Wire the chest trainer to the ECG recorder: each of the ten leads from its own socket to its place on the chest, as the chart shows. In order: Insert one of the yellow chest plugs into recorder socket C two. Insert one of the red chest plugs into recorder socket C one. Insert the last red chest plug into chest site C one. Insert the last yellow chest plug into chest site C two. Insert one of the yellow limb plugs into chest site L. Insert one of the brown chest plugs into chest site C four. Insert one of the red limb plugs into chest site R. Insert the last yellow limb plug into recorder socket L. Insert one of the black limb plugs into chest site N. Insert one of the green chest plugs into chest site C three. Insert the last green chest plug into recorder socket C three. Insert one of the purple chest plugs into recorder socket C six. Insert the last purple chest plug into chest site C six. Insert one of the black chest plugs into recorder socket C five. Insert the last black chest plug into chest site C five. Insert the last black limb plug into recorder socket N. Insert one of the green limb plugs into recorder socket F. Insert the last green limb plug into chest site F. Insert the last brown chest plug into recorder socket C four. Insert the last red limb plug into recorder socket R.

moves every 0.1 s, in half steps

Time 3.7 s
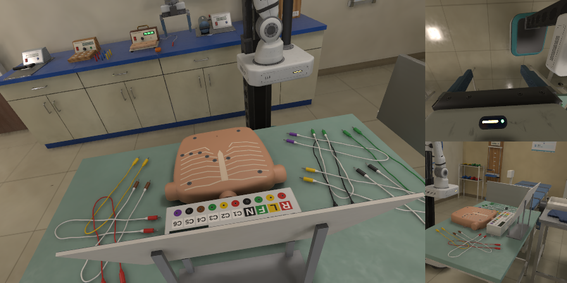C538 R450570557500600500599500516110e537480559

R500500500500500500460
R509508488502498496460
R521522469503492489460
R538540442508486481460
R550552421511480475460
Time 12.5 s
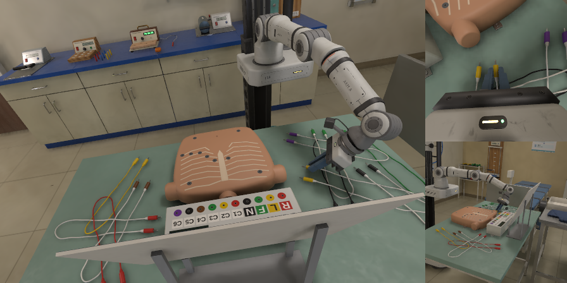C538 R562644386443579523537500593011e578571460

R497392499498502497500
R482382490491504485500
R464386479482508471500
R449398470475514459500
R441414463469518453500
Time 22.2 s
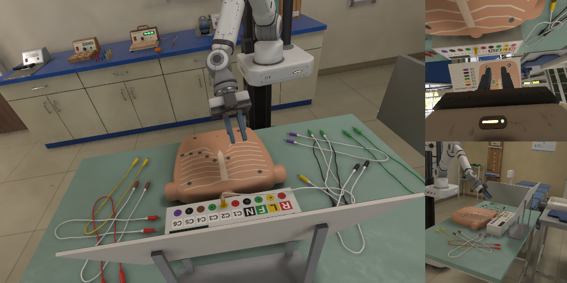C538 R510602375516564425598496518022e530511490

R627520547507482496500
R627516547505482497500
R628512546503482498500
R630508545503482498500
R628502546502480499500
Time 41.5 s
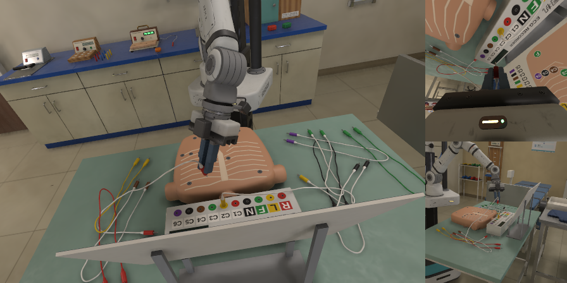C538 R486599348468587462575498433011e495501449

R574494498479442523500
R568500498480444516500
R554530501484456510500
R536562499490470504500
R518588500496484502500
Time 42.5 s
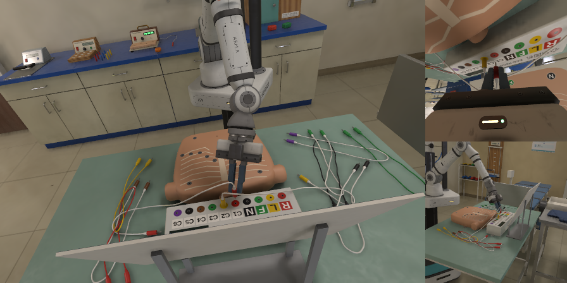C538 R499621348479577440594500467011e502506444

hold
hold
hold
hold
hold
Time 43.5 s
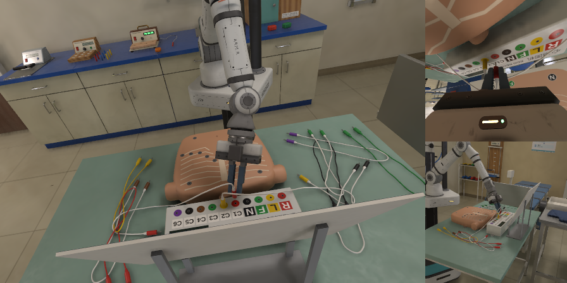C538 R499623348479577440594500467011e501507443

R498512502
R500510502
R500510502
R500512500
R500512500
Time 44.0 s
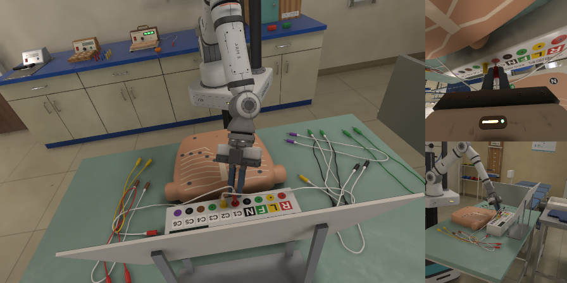C538 R499626348479577440594500467011e502508442

R500512500
R500510500
R500510500
R500512502
R500514502
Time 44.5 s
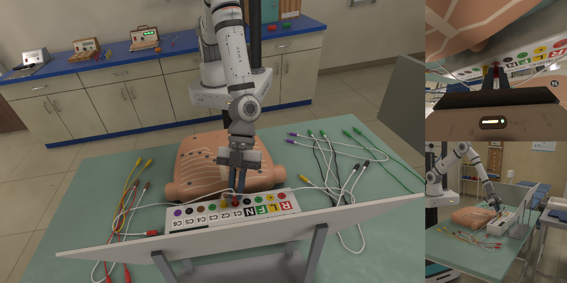C538 R499628348479576439594500467011e502510440

R500518500
R500516500
R500520500
R500522500
R500524500
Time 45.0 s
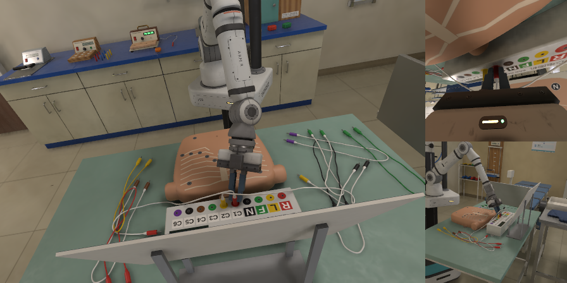C538 R499630348478576439594500467011e502511439

hold
R500500498500500500500
hold
hold
hold
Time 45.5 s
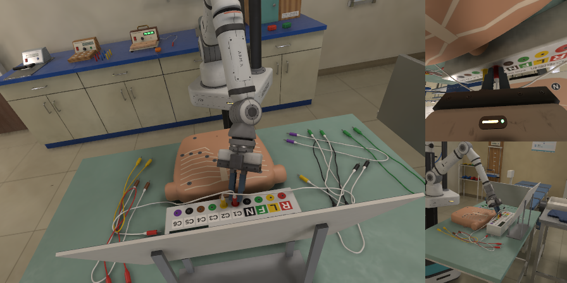C538 R499630348478576439594500467011e502511439

hold
hold
R500502498500500500513
hold
hold
R500498500
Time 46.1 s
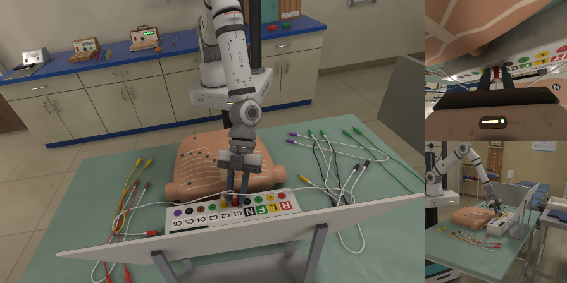C538 R499630348478576439594500467024e502511439

R502488510
R509472522
R515448542
R519428560
R516420564500504500500
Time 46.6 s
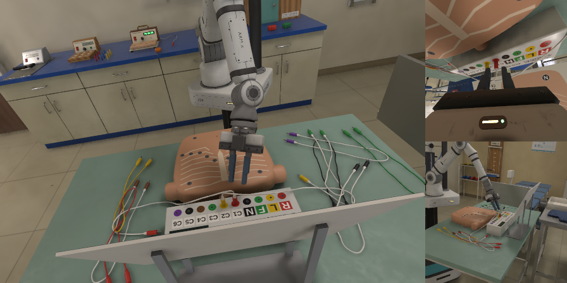C538 R502618357478576438594500467024e503503447

R505426556500512500500
R481442534502526502500
R452460511502544502500
R432478494504558498500
R424490484506564496500
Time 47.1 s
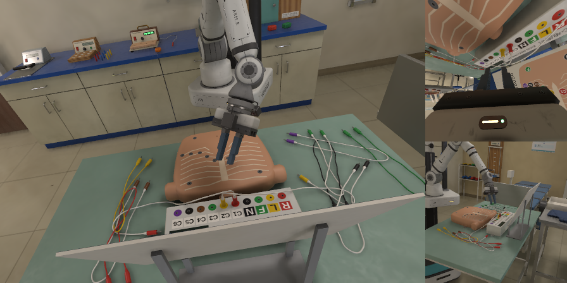C538 R493607362460577450578500437024e503496456

R422496482510564492500
R421496480512564488500
R421498480512564482500
R423498480511562476500
R423500480509558472500
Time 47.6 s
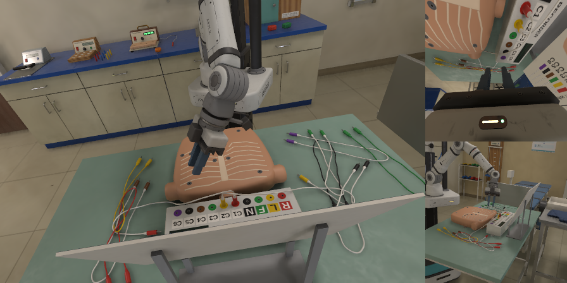C538 R473606357454588484533501406024e496504445

R423498480509556466500
R423500480509554462500
R423502480509550456500
R426504482507544452500
R426506482505540448500
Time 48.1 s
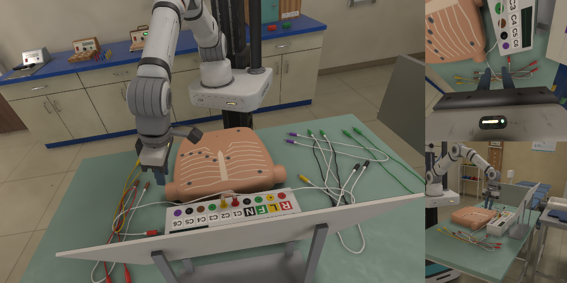C538 R454607352488599506490505401024e478516435

R426508482501536446500
R427512480499532442500
R429516480494526440500
R430522482488522438500
R432526482482516436500
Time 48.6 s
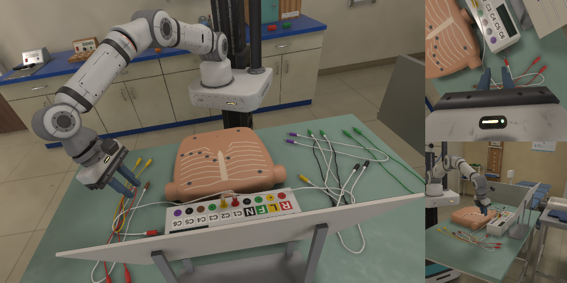C538 R436610346540592499470512405024e453536430

R434532482476512439500
R440542484473506445500
R452552487471502455500
R468564491471500465500
R492582494482500480500
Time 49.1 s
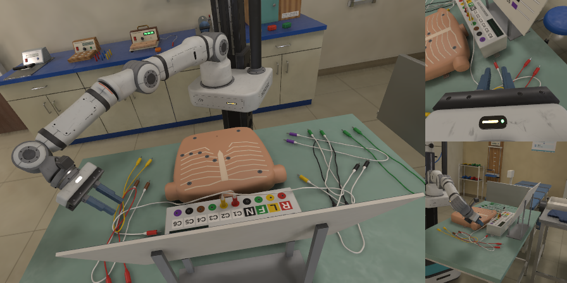C538 R423623343573565479471502404024e433569431

R512592498492500492500
R522580499
R520556501
R512528502500500502500
hold
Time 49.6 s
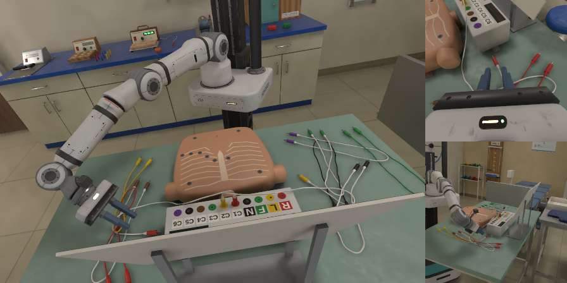C538 R427638343574564478471501404024e433576431

R500500500
hold
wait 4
R502500500
hold
hold
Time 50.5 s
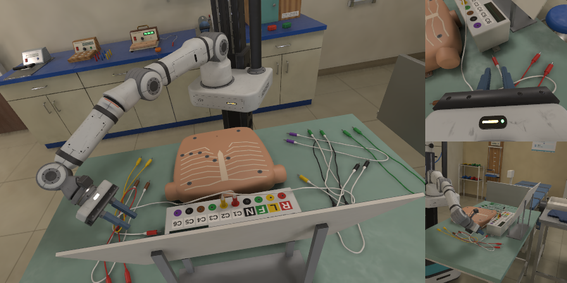C538 R427638343573564478471501404024e434575430

hold
R526508493500494504500
R552520487502490506500
R562534482502486508500
R550540487502488508500
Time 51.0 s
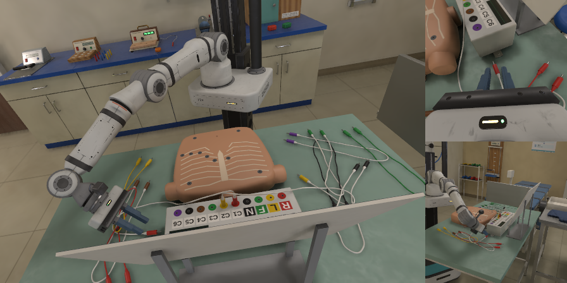C538 R435641341572567483477500403024e438576428

R530536491502492506500
R516524496
R504514500
R500506500
R500504500
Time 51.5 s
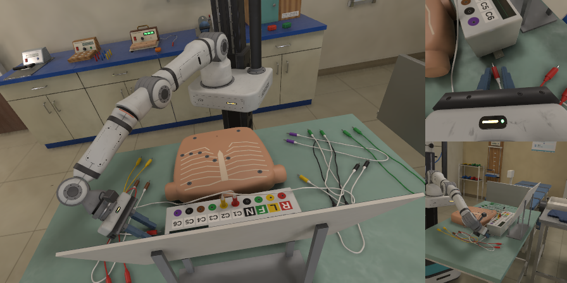C538 R439648340571569486480501402024e441582426

R500504500
hold
hold
R500502500500500500476
hold
hold
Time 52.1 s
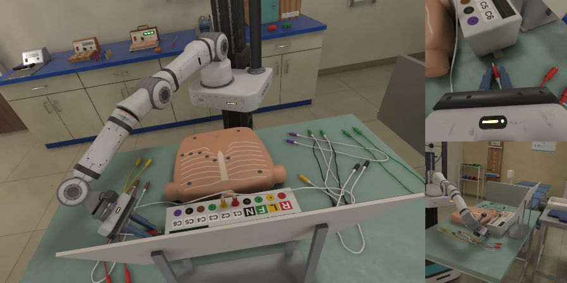C538 R439648339571569486480500402017e441583426

hold
hold
hold
hold
hold
R502478502
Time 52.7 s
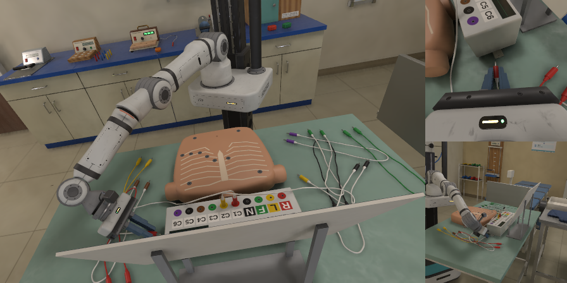C538 R439648339571569486480500402011e441583426

R502450502
R500410500
R502390504504500502500
R514380516514500514500
R529384531527500527500
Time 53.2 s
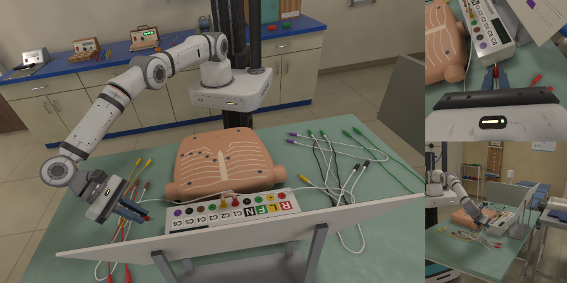C538 R440627341569572488479504402011e442561427

R543396545533502541500
R549414553533502551500
R557432559531500557500
R564442560528496561500
R568454564524492561500
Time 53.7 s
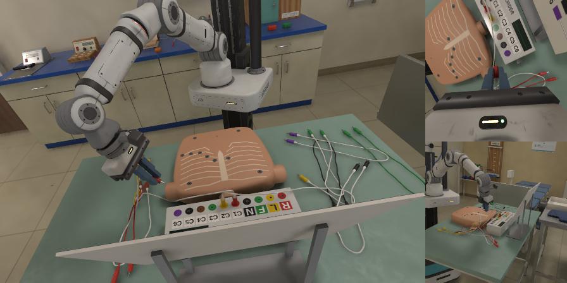C538 R453606354532594510473519406011e463525433

R572464566520490562500
R576476570514486562500
R580484570510480562500
R580490572504472560500
R580494570499468556500
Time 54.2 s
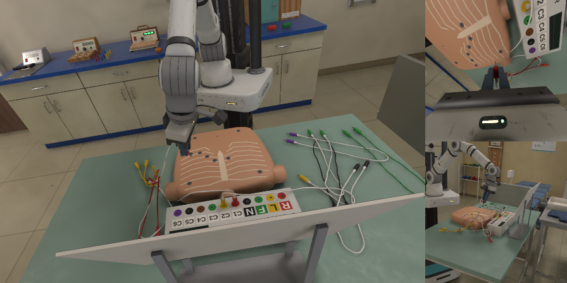C538 R472600372477595520478515404011e488505444

R578496572495464552500
R576498570493460546500
R574502570489454542500
R570510568487452536500
R560532561489456528500
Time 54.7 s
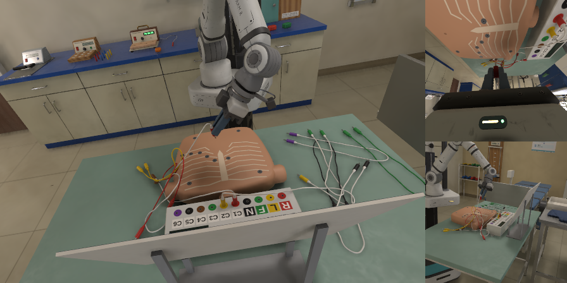C538 R490601390438578496511503401011e506494459

R543556545492466518500
R523584523496480510500
R510600510
R502592502
R500570500
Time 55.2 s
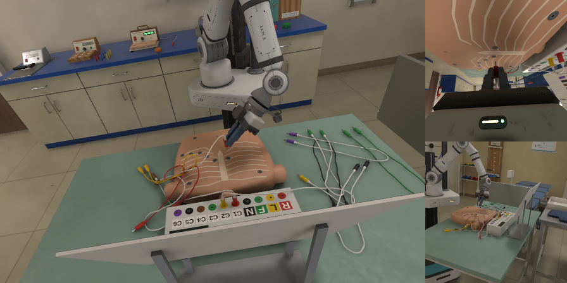C538 R496621396432571482527501404011e516501453

R500536500
R500514502
hold
hold
hold
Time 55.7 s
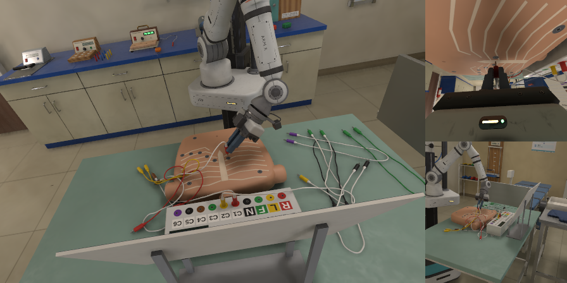C538 R496626396433572482527501404011e517504450

hold
hold
R500502498
R500508498
R500510500
R500510500
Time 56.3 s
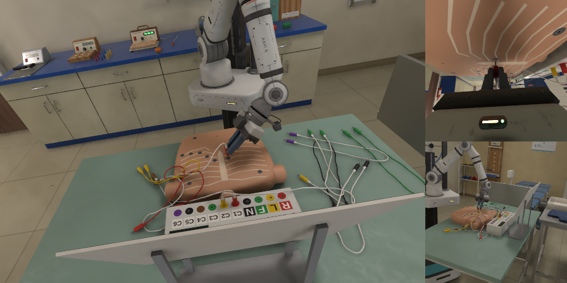C538 R496627396433572482527501404011e517505449

R500510500
R500510500
R500510500
R500510502
R500510500
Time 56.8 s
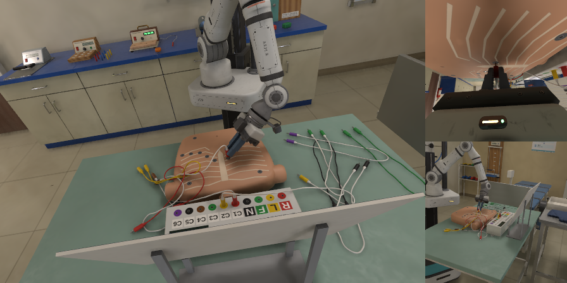C538 R496630396432571482527501404011e518506448

R500512500
R500514500500500498500
R500512500
R500516500
R500518500
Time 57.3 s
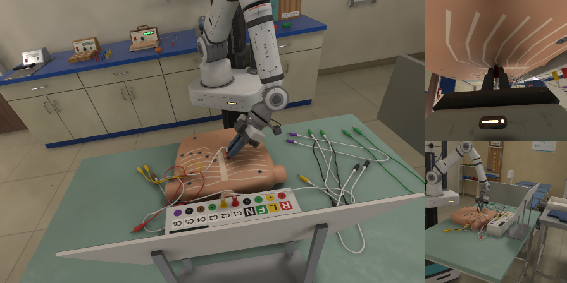C538 R496631396432571481527500404011e518508447

hold
hold
R498506500
R498504500
R498502500
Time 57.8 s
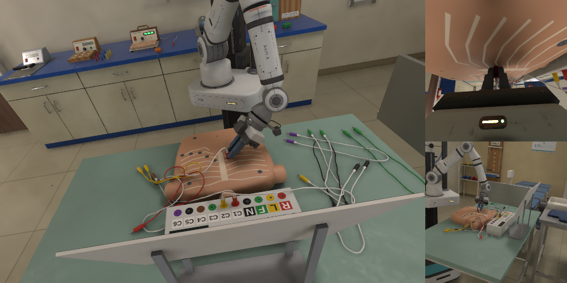C538 R496632396433572482527501404011e518508447

R500500500
hold
hold
R500498500500500500513
hold
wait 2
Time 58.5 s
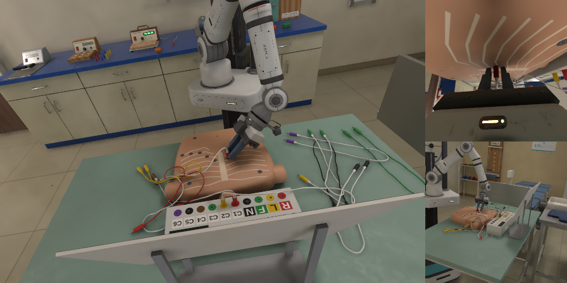C538 R496632396433572482527501404024e518508447

hold
hold
R508492504
R524474507
R546450513
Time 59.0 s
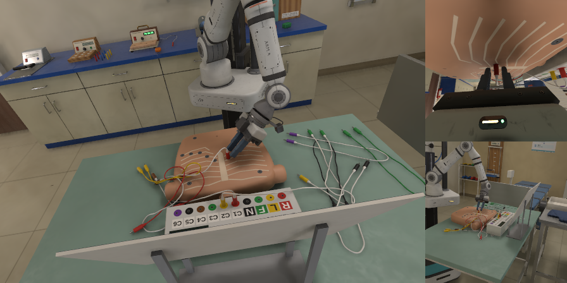C538 R499629397433572482527501404024e519507448

R566428518
R578418516506496502500
R582420508518488506500
R574436496532480509500
R562456484542474511500
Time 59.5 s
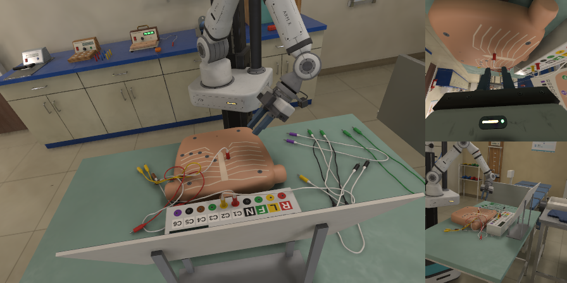C538 R517611399432572484534512407024e524500460

R549474475550472511500
R543484471554470507500
R541490471554470503500
R541492471554470501500
R543494469554470497500
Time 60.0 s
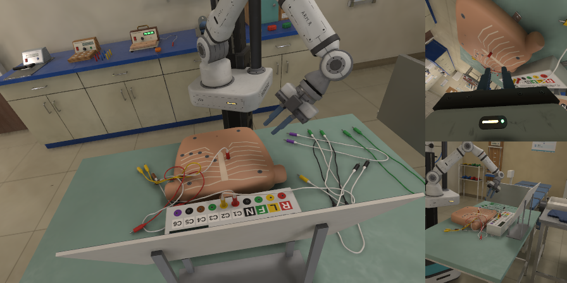C538 R530606392431572501556555438024e529507453

R543496467554468493500
R543498469554468491500
R543500471554468487500
R545504469554468483500
R541506471554466481500
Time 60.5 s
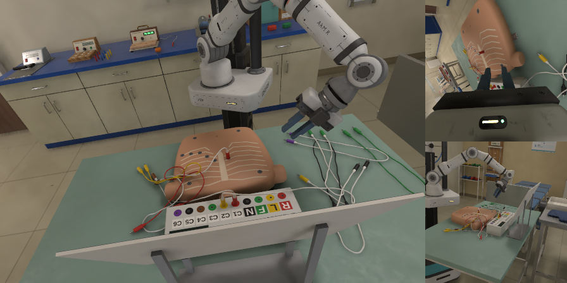C538 R542606384437575518574566487024e534519444

R539510473551466479500
R539512473549464475500
R535516473547464473500
R533520475547464471500
R533526477547464469500
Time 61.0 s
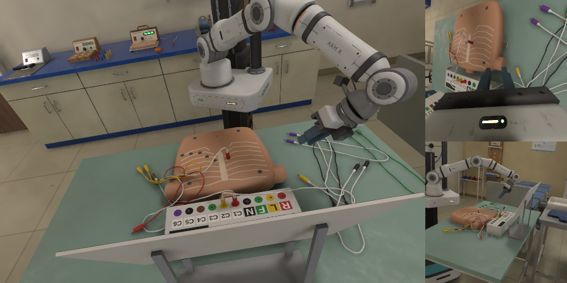C538 R551610377447578533583541537024e537536435

R531530479545462465500
R528540481541462465500
R526550485537464465500
R516570492531472473500
R502592504524486487500
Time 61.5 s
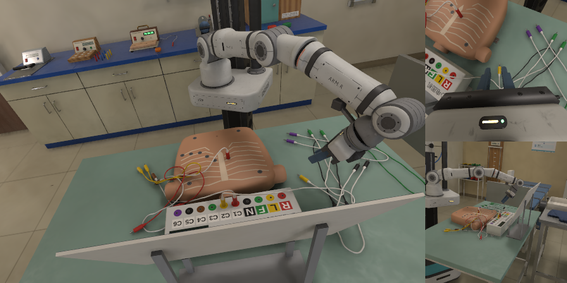C538 R557623373457578545574502567024e538559427

R492596514514498500500
R488578518508502506500
R490548514504504504500
hold
hold
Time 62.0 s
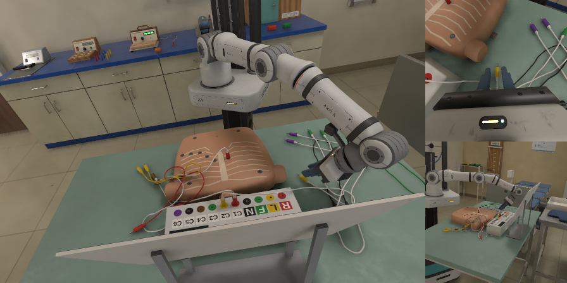C538 R555638376456574551575499566024e538570425

R500500500
hold
R500500500
hold
hold
R496528508504512502500
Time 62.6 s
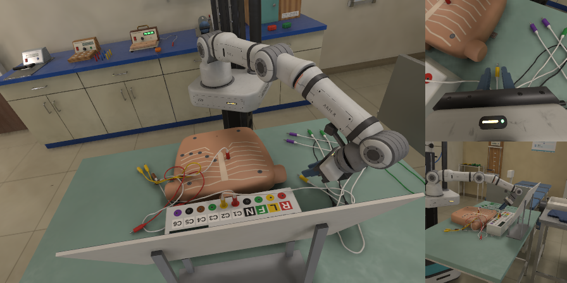C538 R555638376456574551575499566024e538570425

R492554514506522504500
R492554510506520504500
R498530504
R500514502
R500508502
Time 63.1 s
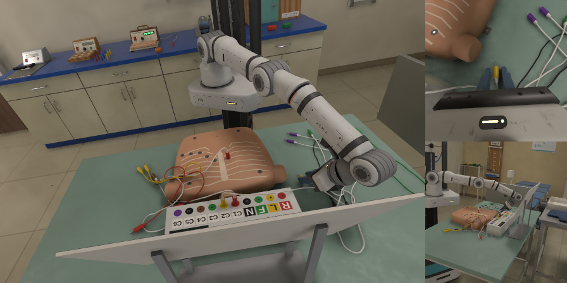C538 R554647378461571558582499557024e536581424

R500506500
hold
hold
hold
R500502500500500500476
hold
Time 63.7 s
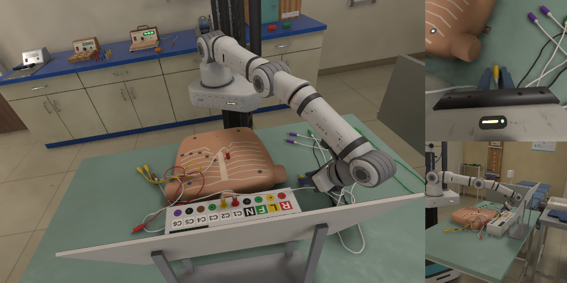C538 R554648378460571558582499557024e536582424

hold
hold
hold
hold
hold
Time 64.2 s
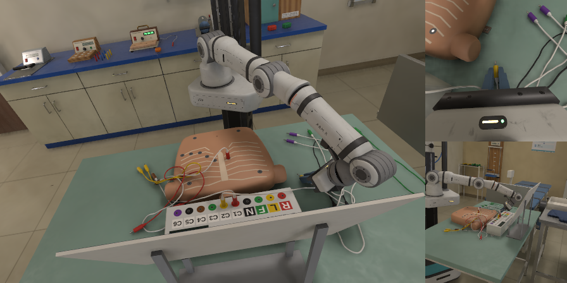C538 R554648378460571558582499557011e536583424

hold
hold
hold
hold
hold
R500496498490500494500
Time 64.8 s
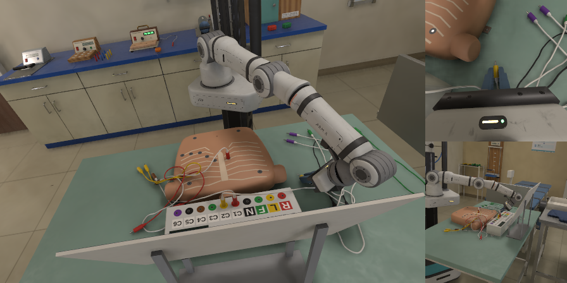C538 R554648378461571558582499557011e536583424

R500490500480500487500
R498484500474500483500
R498468502467500477500
R498450500461500473500
R498428504455500469500
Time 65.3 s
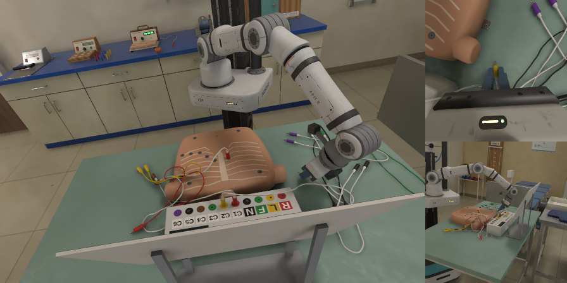C538 R554644378472586542582499557011e533545428

R496418506455500469500
R496408506457500471500
R496408506461500473500
R496420504469500479500
R498436504480500485500
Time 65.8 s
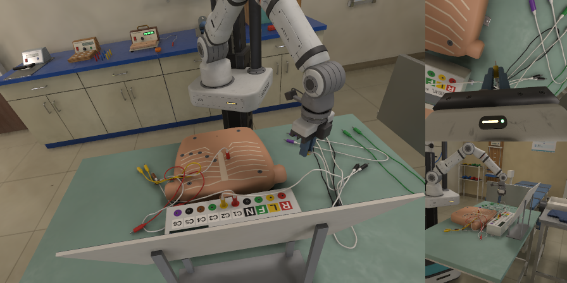C538 R553621380497600504582500557011e522510446

R498464500490500492500
R500486500496500496500
hold
hold
hold
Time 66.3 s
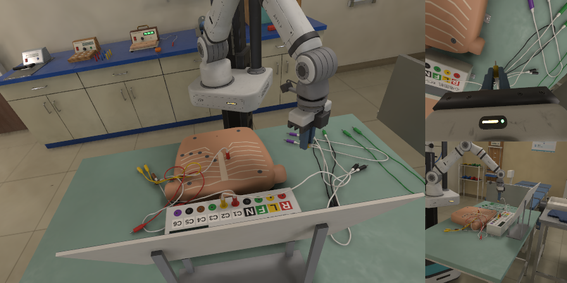C538 R553616380501600500582499557011e519505450

hold
hold
hold
hold
hold
